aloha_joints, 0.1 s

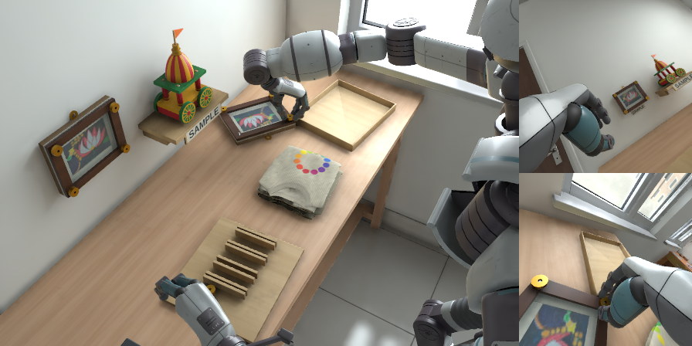R joints 91 37 -84 69 68 -114 167, 750 -371 52, 0 -1 -100, -71 -70 1, 15, tips 22 40 153, 34 75 154, 8 76 154. L joints 123 113 -129 129 -81 -20 150, 534 472 247, 75 -15 -64, -63 13 -77, 24, tips 21 -35 153, 30 -80 155, 6 -80 155. Torso joints 489. Base. Camera 115 820 1112, 38 -60 -71, -85 -53 -1
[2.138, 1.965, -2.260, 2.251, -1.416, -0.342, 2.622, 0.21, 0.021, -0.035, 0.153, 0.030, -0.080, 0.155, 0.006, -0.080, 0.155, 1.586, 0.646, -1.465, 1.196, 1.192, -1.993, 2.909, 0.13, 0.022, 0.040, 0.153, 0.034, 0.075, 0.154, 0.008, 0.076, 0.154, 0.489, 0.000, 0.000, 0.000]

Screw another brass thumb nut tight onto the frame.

[2.138, 1.966, -2.260, 2.251, -1.417, -0.342, 2.624, 0.20, 0.021, -0.035, 0.153, 0.030, -0.080, 0.154, 0.006, -0.080, 0.155, 1.587, 0.649, -1.463, 1.202, 1.194, -1.996, 2.911, 0.00, 0.024, 0.052, 0.149, 0.033, 0.069, 0.153, 0.008, 0.069, 0.151, 0.489, 0.000, 0.000, 0.000]
